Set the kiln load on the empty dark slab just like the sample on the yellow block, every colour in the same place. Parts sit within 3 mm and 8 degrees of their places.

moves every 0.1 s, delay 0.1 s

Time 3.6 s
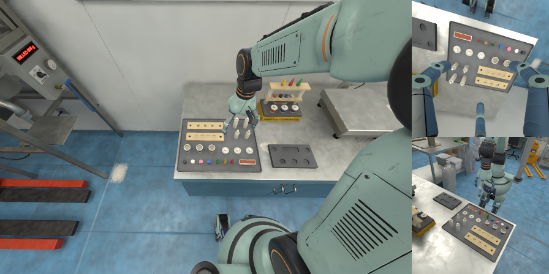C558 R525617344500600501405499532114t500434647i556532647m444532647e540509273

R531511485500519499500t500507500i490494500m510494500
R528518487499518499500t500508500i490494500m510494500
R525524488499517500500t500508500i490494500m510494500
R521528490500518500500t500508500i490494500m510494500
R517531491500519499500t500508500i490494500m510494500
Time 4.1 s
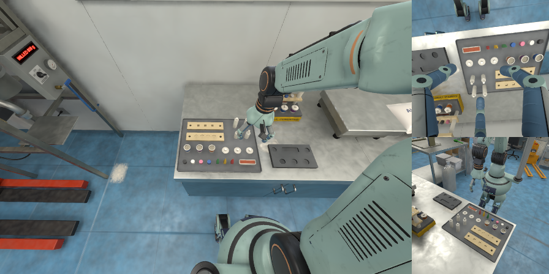C558 R540626336499600500422499563083t500444647i541523647m459523647e544508270

R513533493500518499500t500509500i489494500m511494500
R511535495500518499500t500511500i495497500m505497500
R510536495500518500500t500512500i495497500m505497500
R508536496500518500500t500512500
R506536496500518500500t500502499i494497498m506497498
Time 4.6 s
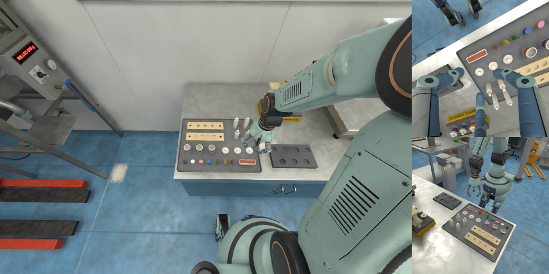C558 R546643333500600500446500584059t500458647i531518647m469518647e545512281

R504537497500518500500t500509497i486492495m514492495
R504536498501518499500t500504499i496498499m504498499
R503537498501518499500t500510499i493496498m507496498
R502536498500518500500t500499502i508505503m492505503
R502534499500518500500
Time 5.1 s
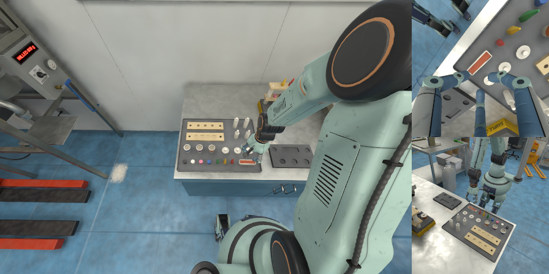C558 R549666332500600500481500598035t500471645i520512644m480512644e547523296

R501530500501514500500
R500525499501510500500
R500518499
R500511500
R500505500500500500500
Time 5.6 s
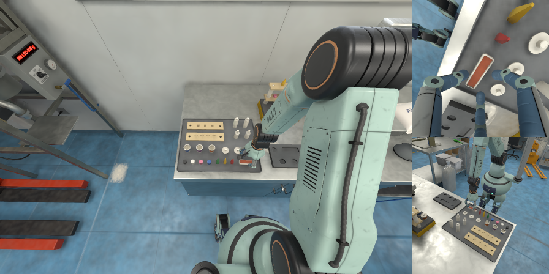C558 R549679332500600500501500600049t500467647i528517647m472517647e548533308

hold
hold
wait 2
R500505501
R499511501
R499514501
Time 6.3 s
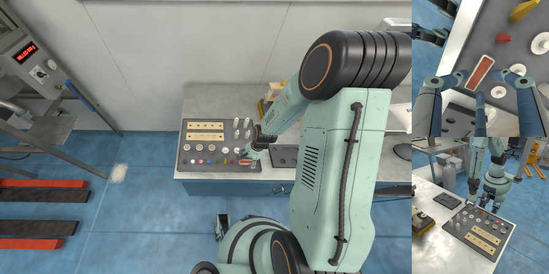C558 R549682332500600500501500600050t500467647i528517647m472517647e548535310

R499513501t500506500i495497500m505497500
R499508500
R500504499t500506500i495497500m505497500
Rt500506500i495497500m505497500
R500500500t500506500i495497500m505497500
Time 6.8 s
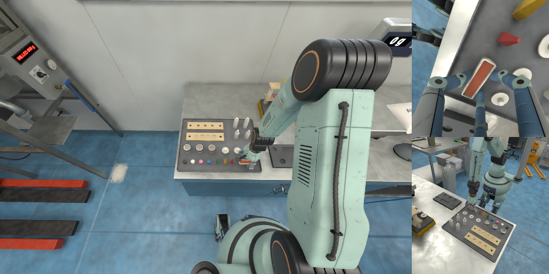C558 R549686332500600500501500600038t500473647i523514647m477514647e548540313

Rt500500499i495497500m505497500
Rt500503499i498498499m502498499
Rt500507497i495496497m505496497
Rt500511496i492494495m508494495
Rt500512496i490493495m510493495
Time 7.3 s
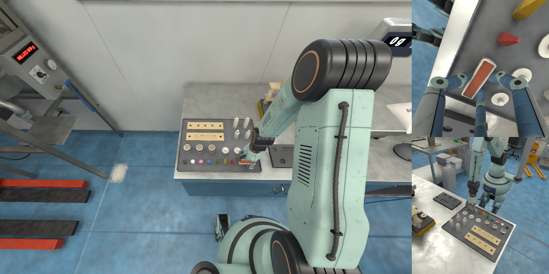C558 R549686332500600500501500600032t500474647i519513646m481513646e548540313

Ri492493496m508493496
Ri494493497m506493497
Ri496492497m504492497
R500498500
R502491501
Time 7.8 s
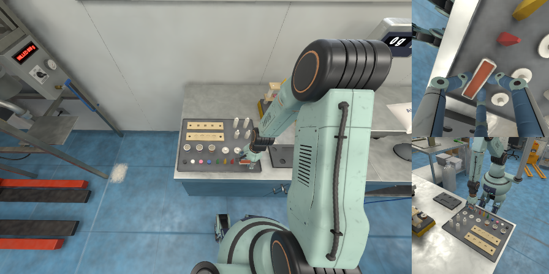C558 R549686332500600500501500600028t500475647i517512645m483512645e548540313

R507484502
R521483506
R535486510i497492498m503492498
R544490513i493494497m507494497
R548494513
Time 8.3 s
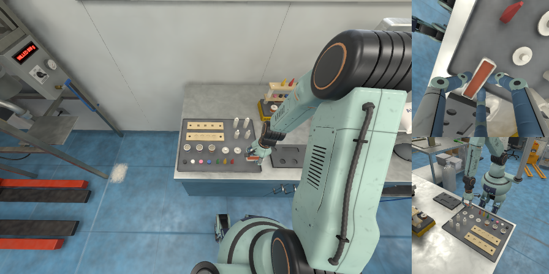C558 R560679336500600500501500600028t500475647i517512645m483512645e553535309

R549497513
R549499514
R549500514
R549500513
R549501513
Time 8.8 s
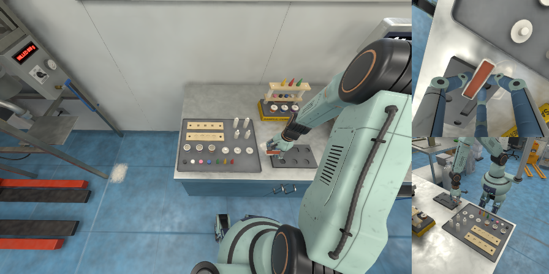C558 R587678343500600500501500600026t500475647i515512645m485512645e568538308

R548501513
R545502513
R540503511
R529504508
R518503505500500500500
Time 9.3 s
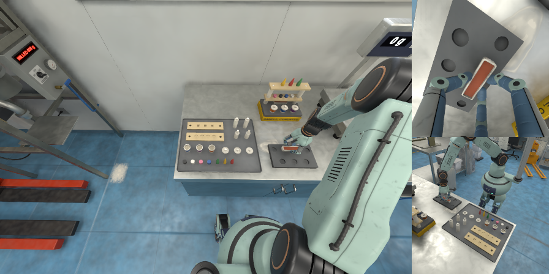C558 R611679350500600500501500600026t500475647i515512645m485512645e581546308

R508502502
hold
hold
hold
hold
R500501501
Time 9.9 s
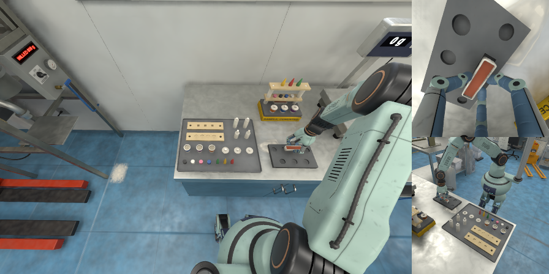C558 R615680351500600500501500600026t500475647i515512645m485512645e584549309

R499503501498500500500
R498505502497500499500
R499505502497500499500
R499504501
R499504500
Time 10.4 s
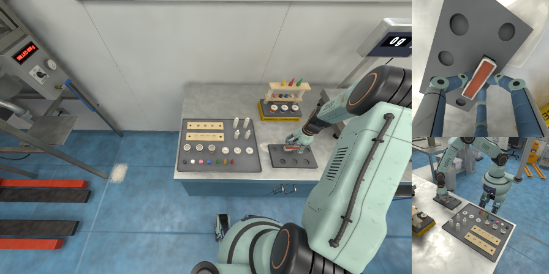C558 R614682351501600496501504600026t500475647i515512645m485512645e584551310

R500504500
R500504500
R500504500
R500504500
hold
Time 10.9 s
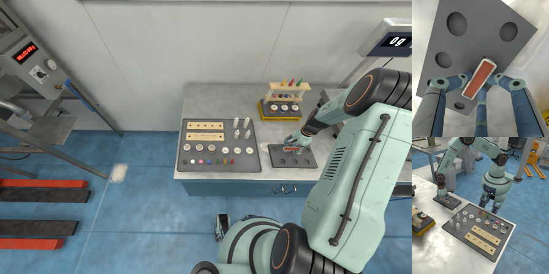C558 R614684351501600496501504600026t500475647i515512645m485512645e584553311

hold
R500500500t500508497i496495497m504495497
Rt500503499i498498499m502498499
Rt500499500i501500500m499500500
R500498500t500497500i503501500m497501500
R499491500t500495500i505502500m495502500
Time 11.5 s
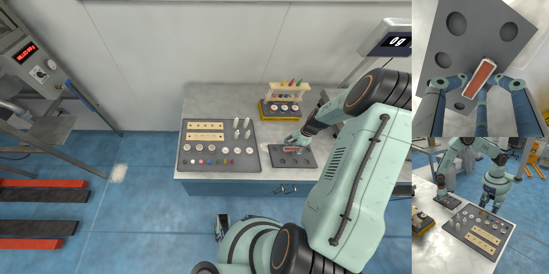C558 R614684351501600496501504600027t500474647i515513645m485513645e584553311

R494483500t500495499i509503501m491503501
R478480500501500501500t500497499i508502501m492502501
R462482500i507502501m493502501
R452486500i505501501
R448491500500500500500m497500501
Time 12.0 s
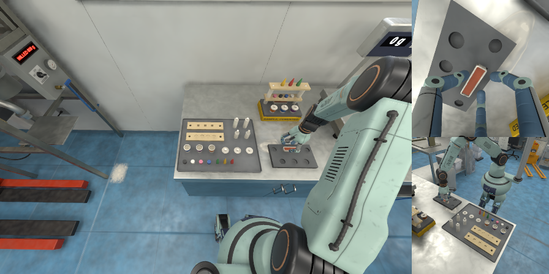C558 R605676351500600497501503600043t500469646i524516646m476516646e578545309

R447496500
R447498500
R446498500
R446499500501500500500
R447500499
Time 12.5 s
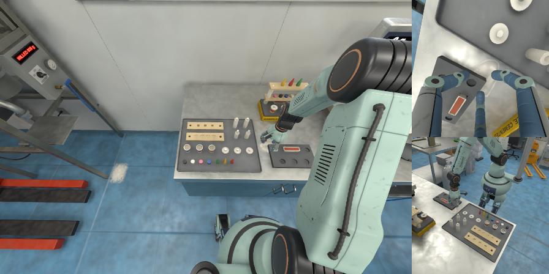C558 R576674351501600497501503600047t500469646i527516647m473516647e562538310

R447500499
R447500500
R447500500
R447500500501500501500
R446500500
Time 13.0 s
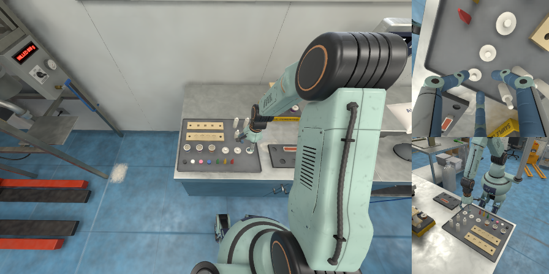C558 R546674351501600498501502600047t500469646i527516647m473516647e545536310

R447500499
R447501499
R447501500
R447501500501500501500
R446501499
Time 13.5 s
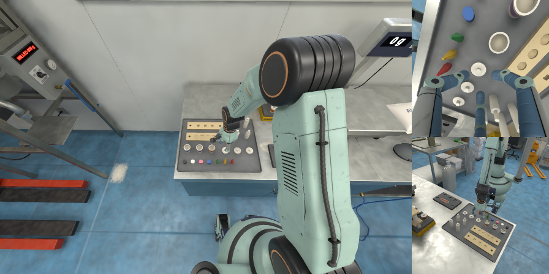C558 R516674351501600499502501600047t500469646i527516647m473516647e529537310

R447501499
R450502500
R455503499
R466504500
R479504500
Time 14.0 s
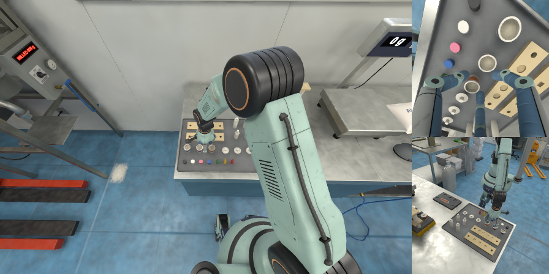C558 R489675350500600500502500600047t500469646i527516647m473516647e514542308

R490502500
hold
hold
hold
hold
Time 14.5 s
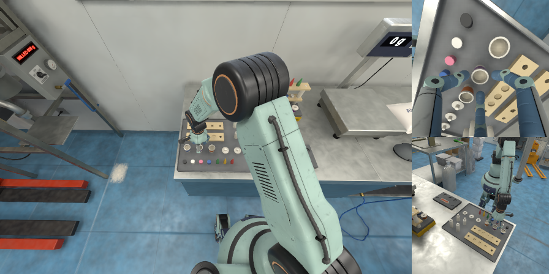C558 R483676350500600500502500600047t500469646i527516647m473516647e510544308

R500507500
R501514500
R501517500
R500515500t500504500i496497500m505497500
R500510499
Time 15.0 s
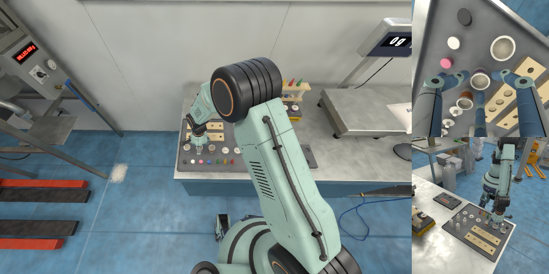C558 R483681350500600500502500600046t500469646i527516647m473516647e510547310

R500505500t500504500i496497500m505497500
Rt500504500i496497500m505497500
Rt500504500i496498500m505497500
Rt500504500i496498500m505497500
Rt500501500i498499499m503498499
R500499500t500504498i494496497m507496496
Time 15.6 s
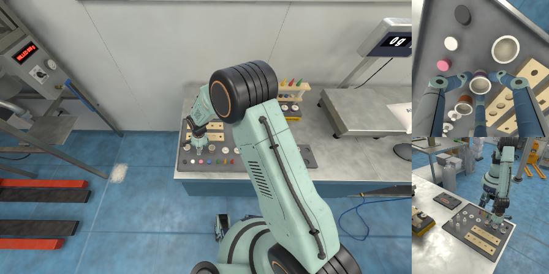C558 R483683350500600500502500600033t500475647i522513647m479512648e509549311

R500490500t500507497i490494495m511494494
R503479499t500509496i489494495
R513469498
R525465497t500508497
R538472496m509494496
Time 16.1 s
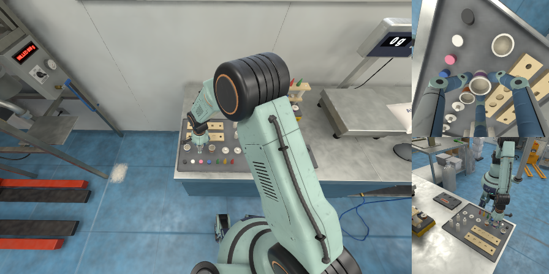C558 R484677350500600500502500600030t500476646i520511646m482511646e512542308

R548483495
R553492494
R553497493
R554499493
R554500493
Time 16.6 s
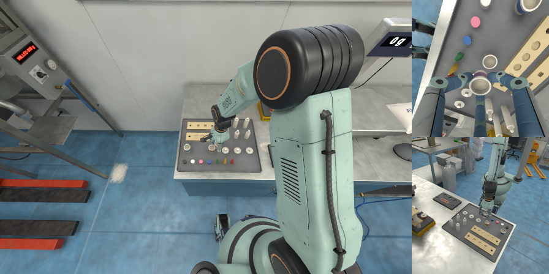C558 R511667346499600500502500600030t500476646i520512646m482511646e527531304

R554500493
R553499494
R554500493i491493496
R554500493
R553500493500500499500
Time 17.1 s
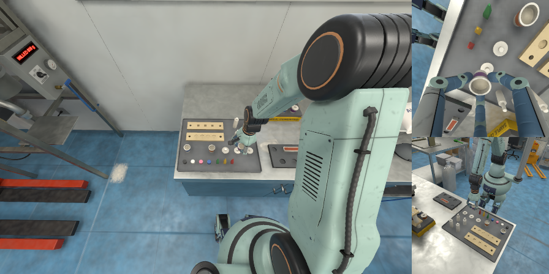C558 R538667343499600500502500600030t500476646i520512646m482510646e543528303

R554500493
R554500493
R553500494
R553499494
R554499493
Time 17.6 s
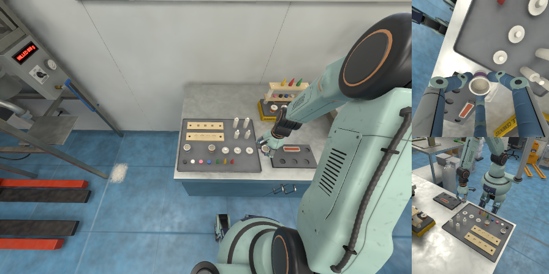C558 R571667339499600500501500600029t500476646i520511646m482510646e559528301

R554500493
R554501493
R554502493
R554503493
R552506493
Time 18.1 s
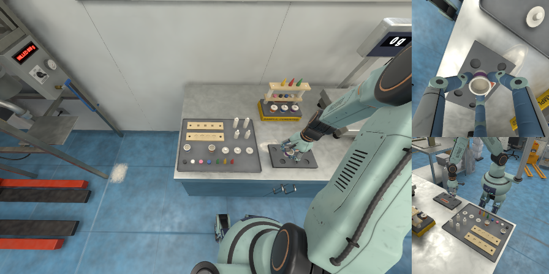C558 R601667335500600500501500600029t500476646i520511646m482510646e575531298

R551510493
R547516494
R539521495
R525521497i491493496m508495497
R511517499
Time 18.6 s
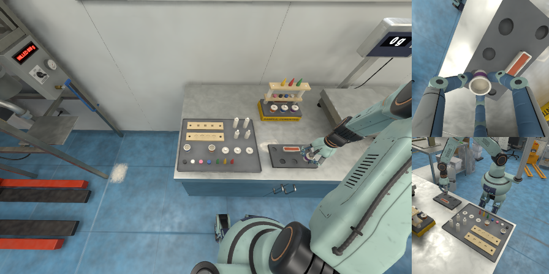C558 R627674332499600500501500600029t500476646i520511646m482510646e591541298

R503510500
hold
hold
hold
hold
R499501500
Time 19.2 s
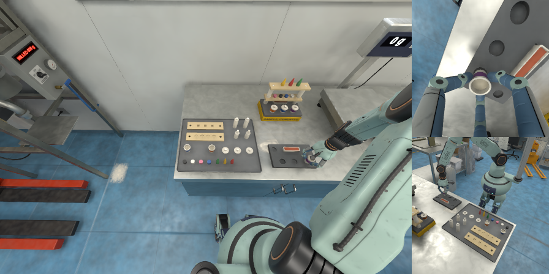C558 R630679332500600500501500600030t500476646i520511646m482510646e594545299

R499503500499500499500
R500504500
R500504500
R500505500
R500505500
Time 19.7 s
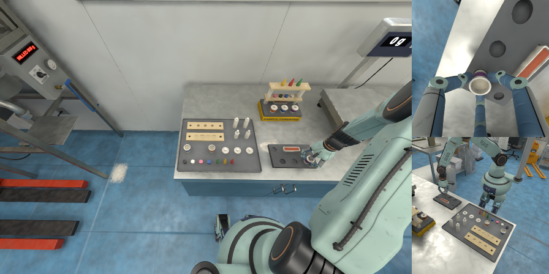C558 R630680331501600499501501600030t500476646i520511646m482510646e594546300

R500504500
R500504499
R500503499
hold
R500501500
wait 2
Rt500504498i496496498m504497498
Rt500500499i499500500m501500500
R500500500t500498500i502501500m498501500
R500499500t500496500i503502500m496502500
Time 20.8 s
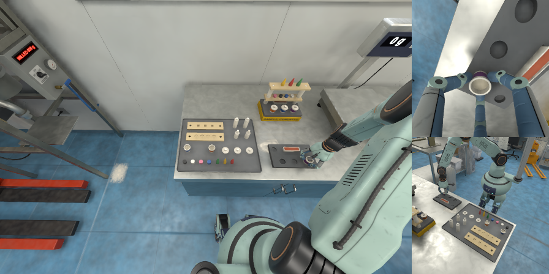C558 R630682331501600499501501600031t500475645i521511646m481511646e595548301

R500491500i503502500
R497481500
R483475502t500501500
R467476505t500499501i502501500m495503500
R455483506t500498501i503502500
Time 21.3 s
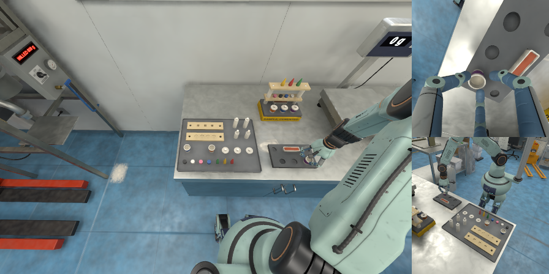C558 R625674332501600499501501600038t500472645i524513646m478513646e591542299

R449492506
R447497506t500498500
R447499507
R447500507t500499500
R446500506
